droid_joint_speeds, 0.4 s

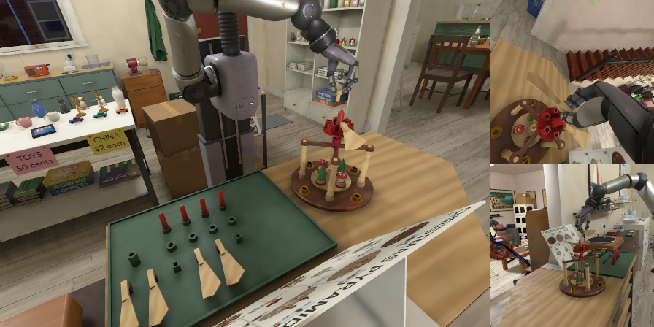R joints 150 12 56 100 -38 -38 15, 425 134 303, -3 3 -100, 64 77 0, 8, tips 12 29 105, 20 50 106, 5 49 106, -9 35 49. Torso joints 744. Base. Camera 869 -360 485, -76 35 -54, 46 89 -7

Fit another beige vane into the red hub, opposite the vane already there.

[-0.23, 0.02, 0.06, 0.08, -0.13, 0.12, -0.20, 1.00, 0.000, 0.000, 0.000, 0.000, 0.000, 0.000, 0.000, 0.000, 0.000, 0.000, 0.000, 0.000, 0.000, 0.000, 0.000, 0.000]
